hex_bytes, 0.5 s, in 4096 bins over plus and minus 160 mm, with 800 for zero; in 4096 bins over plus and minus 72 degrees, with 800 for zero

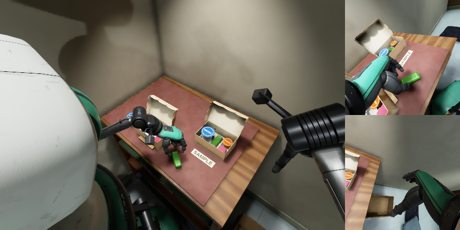R 266 391 206, 0 100 0, 89 0 45, 96, tips 15 -12 123, 21 106 124, 4 106 125, -13 107 122, -28 104 102. L -31 618 368, 5 98 -21, -97 0 -25, 24, tips 15 -20 124, 15 -74 126, 6 -43 74, -10 -41 66, -21 -39 60. Base. Camera 687, -5 73 68, 100 7 0

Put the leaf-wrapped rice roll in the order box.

8008008008008008000008008008008008008008008008008008008008008008007DD8129A4800800800BF1800800800800800800800800800800800800800800800800800800
